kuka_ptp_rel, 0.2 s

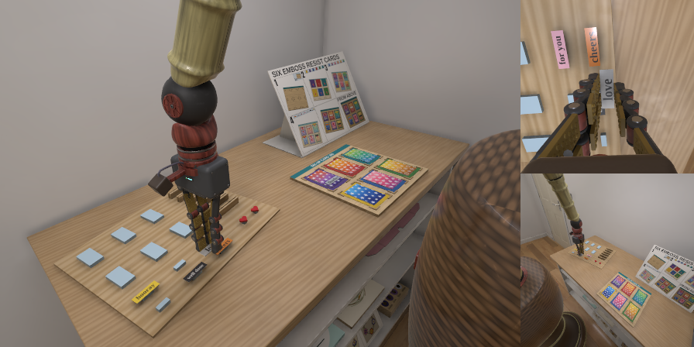R joints -18 23 53 80 2 22 99, 530 165 76, 1 1 -100, -99 -12 -1, 16. Torso joints 410. Base. Camera 119 435 489, 61 -62 -49, -73 -68 -5

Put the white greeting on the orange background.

PTP_REL {A1 5.03, A2 -0.99, A3 0.57, A4 1.44, A5 -0.07, A6 -0.79, A7 -4.23}
GRIP(11.9)
